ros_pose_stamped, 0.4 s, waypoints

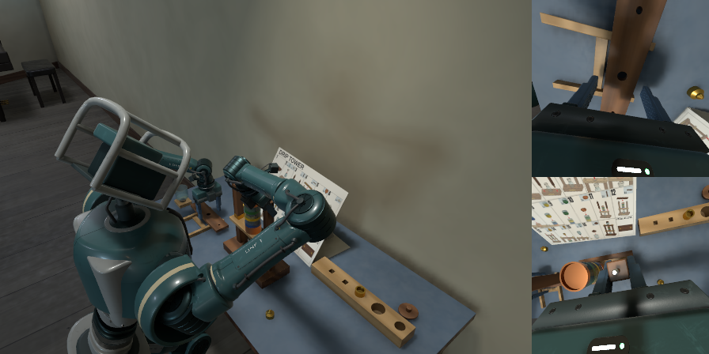R 429 -10 276, 50 0 -87, 2 -100 0, 26. L 413 386 50, -1 0 -100, 100 -1 -1, 76. Base. Camera -98 -717 924, 51 69 -51, 80 -60 -3
right_pose: {position: {x: 0.4287, y: -0.0103, z: 0.2764}, orientation: {x: 0.966, y: 0.008, z: 0.257, w: 0.000}}
right_gripper: {position: 0.0255}
left_pose: {position: {x: 0.4132, y: 0.3857, z: 0.0498}, orientation: {x: -0.712, y: -0.702, z: 0.001, w: 0.003}}
left_gripper: {position: 0.0755}
base: {forward: 0.0000, left: 0.0000, turn_left: 0.000}

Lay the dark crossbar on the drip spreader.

right_pose: {position: {x: 0.4292, y: -0.0100, z: 0.2614}, orientation: {x: 0.967, y: 0.009, z: 0.256, w: -0.001}}
right_gripper: {position: 0.0004}
left_pose: {position: {x: 0.4128, y: 0.3858, z: 0.0231}, orientation: {x: -0.712, y: -0.702, z: 0.001, w: 0.003}}
left_gripper: {position: 0.0331}
base: {forward: -0.0005, left: -0.0002, turn_left: 0.000}
